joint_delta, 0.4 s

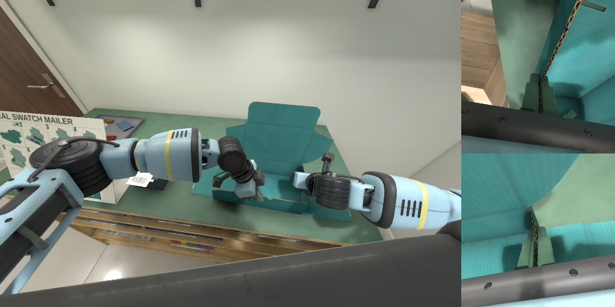R joints 68 67 -82 133 14 -79 -89, 445 -319 934, 70 -20 -68, -26 -96 0, 3. L joints 97 7 -96 94 92 -57 -22, 369 -132 952, -14 -45 -88, 96 -28 -1, 3. Torso joints 486. Base. Head -7 46. Camera 132 -9 1411, 69 -8 -72, -12 -99 0

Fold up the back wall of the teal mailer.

R501498498495508504494499 L503504498504493500513527 T499 B500500500
